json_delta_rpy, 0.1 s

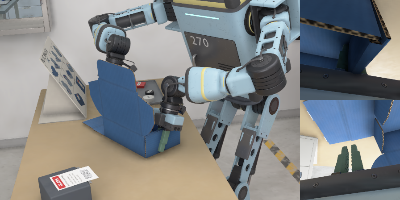R 491 -179 912, 39 2 -92, -1 100 1, 8. L 499 135 821, 37 -1 -93, -1 100 -1, 9. Base. Camera 1319 1111 1487, -59 -72 -36, -76 64 -5

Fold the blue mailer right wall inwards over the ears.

{"right": {"position": {"x": 2.1, "y": -20.6, "z": -8.8}, "rotation": {"roll": 0.7, "pitch": -0.2, "yaw": 0.1}, "grip": 0.00}, "left": {"position": {"x": 0.2, "y": 0.5, "z": 0.1}, "rotation": {"roll": -1.0, "pitch": 0.2, "yaw": 0.0}, "grip": 0.00}}
